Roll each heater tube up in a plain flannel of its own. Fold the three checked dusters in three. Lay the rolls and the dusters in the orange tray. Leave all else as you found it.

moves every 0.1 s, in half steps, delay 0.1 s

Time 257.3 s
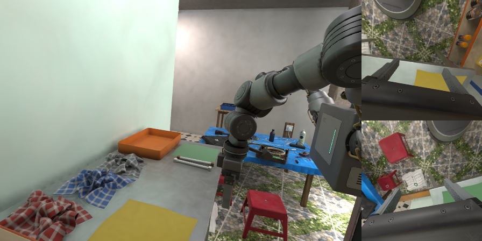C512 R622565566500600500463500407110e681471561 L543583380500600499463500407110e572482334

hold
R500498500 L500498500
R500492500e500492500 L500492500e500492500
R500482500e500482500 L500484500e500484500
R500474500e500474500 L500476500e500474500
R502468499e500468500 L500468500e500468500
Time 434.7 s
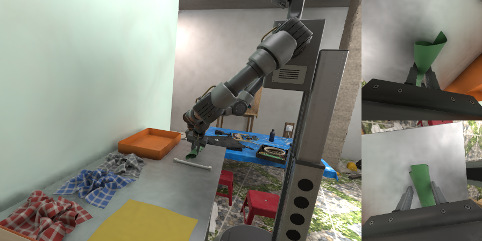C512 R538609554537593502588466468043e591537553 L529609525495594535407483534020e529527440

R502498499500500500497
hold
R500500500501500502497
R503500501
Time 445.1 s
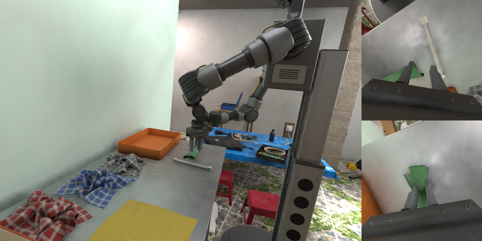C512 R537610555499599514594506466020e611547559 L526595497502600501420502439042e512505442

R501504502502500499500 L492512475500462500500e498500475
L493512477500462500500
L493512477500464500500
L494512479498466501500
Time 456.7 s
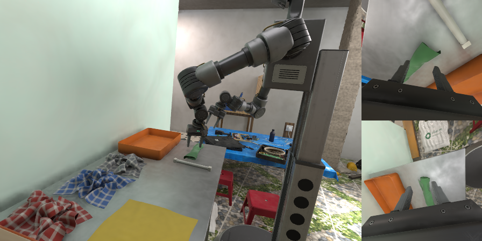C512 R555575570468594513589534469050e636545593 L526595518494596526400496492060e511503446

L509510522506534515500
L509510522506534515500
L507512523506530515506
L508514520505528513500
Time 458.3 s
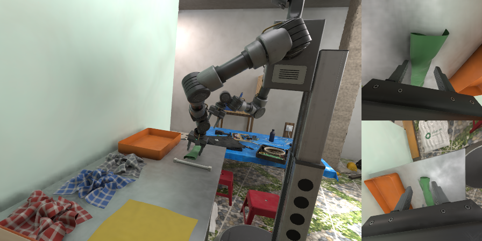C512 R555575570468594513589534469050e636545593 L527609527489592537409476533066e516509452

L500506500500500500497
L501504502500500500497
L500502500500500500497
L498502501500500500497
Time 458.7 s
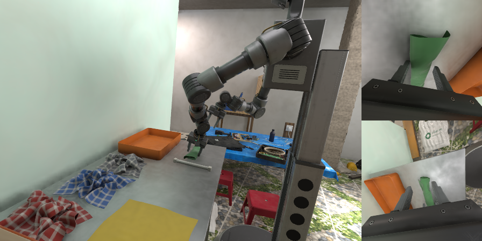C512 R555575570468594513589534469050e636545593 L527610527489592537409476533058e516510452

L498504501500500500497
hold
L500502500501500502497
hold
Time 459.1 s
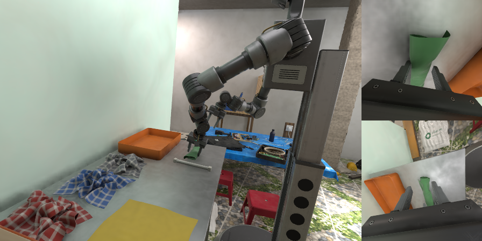C512 R555575570468594513589534469050e636545593 L527610527490592537409477533052e516510452

L500504500500500500497
hold
L498502501500500500497
hold
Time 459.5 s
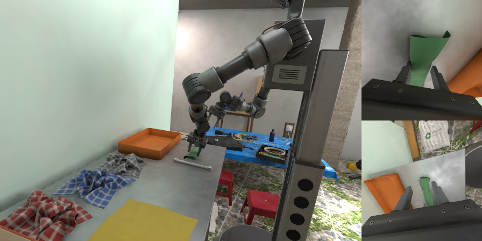C512 R555575570468594513589534469050e636545593 L527610527490592537409477533045e517510452

L498502501501498502497
hold
L500500500502500499497
hold
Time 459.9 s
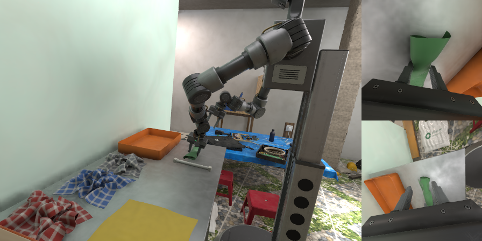C512 R555575570468594513589534469050e636545593 L527610527489592537409476533039e517510452

L500500500500500500497
hold
L503500501500500500497
hold
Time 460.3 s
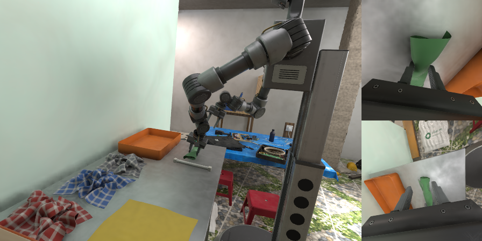C512 R555575570468594513589534469050e636545593 L527610527489592537409476533033e517510452

L500500500500500500497
hold
L500500500500500500497
L500500500
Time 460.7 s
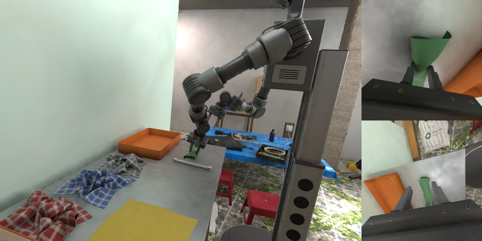C512 R555575570468594513589534469050e636545593 L527611527489592537409476533031e517510452

hold
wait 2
L500500500500500500497
hold
L500500500500500500497
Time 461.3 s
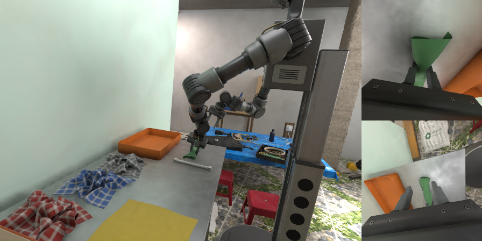C512 R555575570468594513589534469050e636545593 L527611527489592537409476533025e517510452

hold
L500500500500500500497
hold
L500500500500500500497
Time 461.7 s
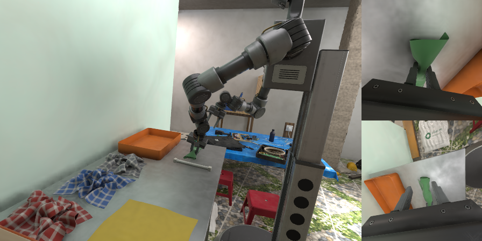C512 R555575570468594513589534469050e636545593 L527611527489592537409476533020e517510452

hold
L502500499500500500497
L502500499500500500497
L500500500500500500497
L500500500500500500497
L500500500500500500497
L500500500500500500497
R497502499501502502500 L499498498499500498497
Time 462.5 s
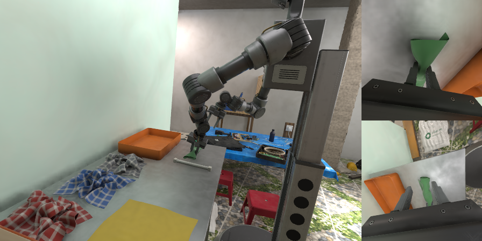C512 R555575570468594513589534469050e636545593 L527611527489592537409476533020e517510452

R490506497505502507500 L499494498497500493497
R481512495511504511500 L496486501495500487497
R473516492518506517500 L495478504493500481497
R466520486519506520500 L493474503492500475497
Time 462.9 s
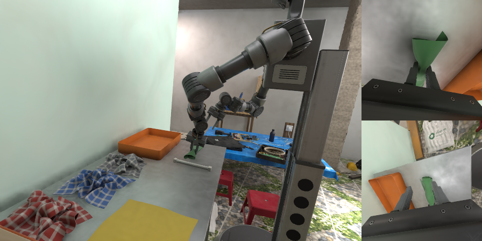C512 R551578568462590521585543469050e631540602 L527608527497594534407485533020e515508453

R464524485518506523500 L493472503491500471497
R464524485516504524500 L493472503488502470497
R467520483513502523500 L491472504489502472497
R468518480509500522500 L488476503491500471497
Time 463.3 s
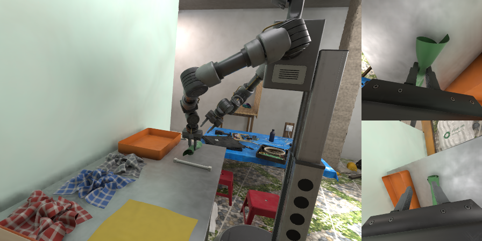C512 R543583566448578533575561473050e604522614 L525602528517595527406507534020e513502458

R469516476506500521500 L484478504491500471497
R468514474508500520500 L481478507488500470497
R467514472508500520500 L475478508488500470497
R468514474506500519500 L475482508489500472497
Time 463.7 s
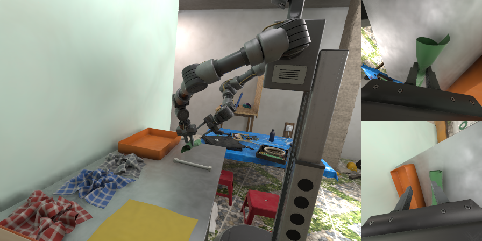C512 R537586561437568537565573477050e587513609 L521598529535592520409527533020e514500465

R471512475505500517500 L479486506491500473497e551492605
R477508479506500515504 L482486509494500479497e562500596
R485504484504500511500 L484484509495500487497e555510566
R492502490502500506500 L491488506497500493497e536514535
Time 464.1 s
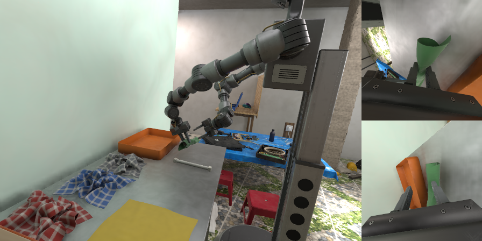C512 R531588556429558540555581480050e574510596 L517595531550585515416545530020e524498485

L496496501499500496497
L497500499499500498497
L499500498500500500497
R502500499 L500500500500500500497
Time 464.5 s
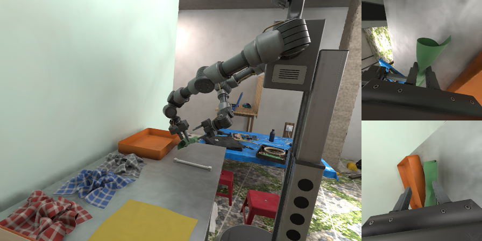C512 R530588556428557540554582481054e573510593 L516594531553584514417547530020e529500490

L500500500502500499497
hold
hold
hold
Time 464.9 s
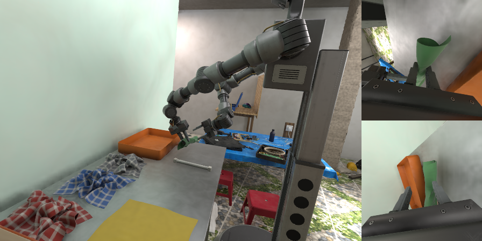C512 R530588555428557540554582481054e573510593 L516594531553584514417547530020e529500489

hold
hold
R506500500 L506500498
R514500497 L509500496e485490491
R526500494 L517500493e477488479
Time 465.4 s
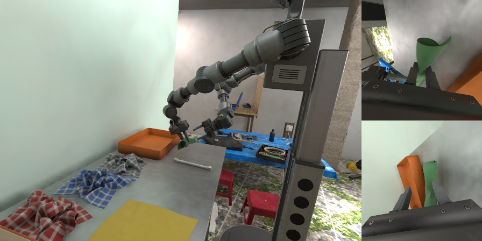C512 R532588555428557540554582481054e572510593 L517594531553584514417547530020e528499488

R536498494e496498495 L520500492e472488473
R544498491e497500497 L526500490500500500497e471492466
R548498491e499502492 L530500490500500500497e471496460
R552500490e500506489 L534500488500500500497
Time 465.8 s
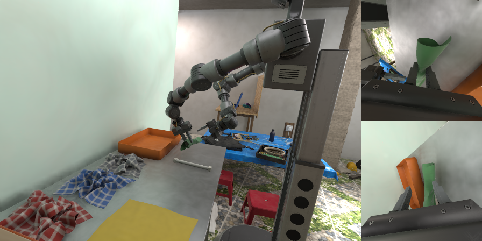C512 R541588554428557540554582481054e571509591 L522595529552584514417547530020e522498482

R554498489e503512490 L534502488499500498497
R550500491e508516493 L530502490499500498497
R544500491e511516496 L529502491500500500497
R536500494e511514496 L524502490
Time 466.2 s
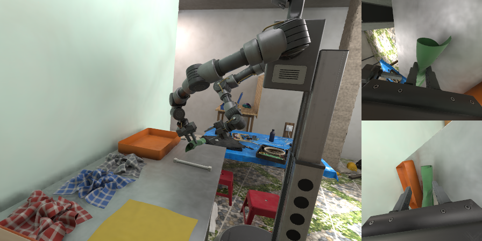C512 R550588552428557540554582481054e572511590 L528595527553584514417547530020e519499476

R528500495e507512497 L519504493502500499497
R517502495e508512499 L511506496501500497497
R507506495e509512501 L506508498
R503510497e510512498 L504512499500500500500
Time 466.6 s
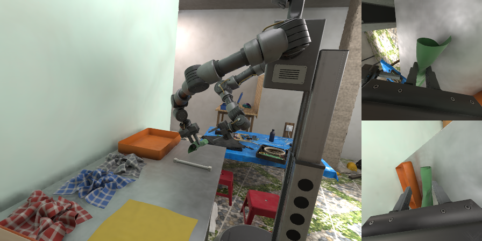C512 R555588550428557540554582481054e573513589 L531596526553583514417548530020e517500471

R502514495e509514496 L504516499
R500516494e509514494 L502516499
R498516494e509512494 L500516500
R496514495e507510495 L498516501500500500497
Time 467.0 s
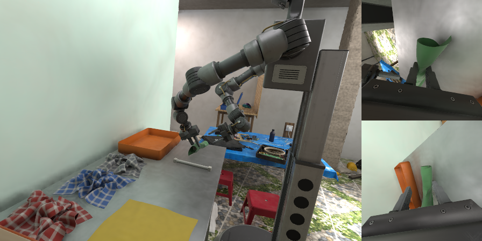C512 R555592549428557540554582481054e576517589 L532600525553584514417547530020e519502473

R493514499e506508498 L496516501
R489516500e506508498 L494518502
R486514503e504504500 L491516504
R484514502e504504499 L489516504
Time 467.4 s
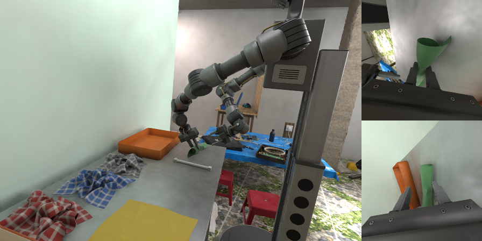C512 R553595549428557540554582481054e577518588 L531604526553583514417548530020e523504477

R484514502 L489514504
R484512502 L491514504500500500497
R482512503 L491512504500500500497
R476512505499500498500 L491512504
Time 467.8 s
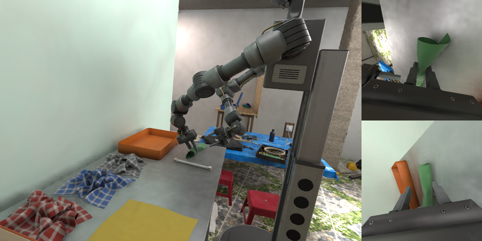C512 R549598550428557540554582481054e577518587 L528606527553583514418548530020e528506483

R474512506499500496500 L491512504499500503500
R474510506498500494500 L491510504
R476510505498500494500 L493508503
R480508504498500494500 L494506502500500500497
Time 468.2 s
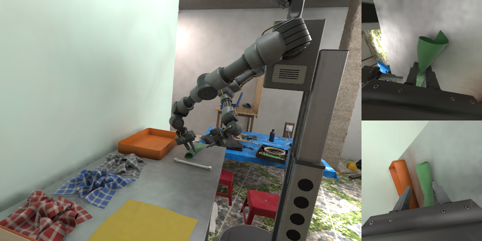C512 R544600551430560540557580480054e577518589 L526608527553584514417547530020e533508486

R487506501 L496504501500500500497
R494502500
hold
hold
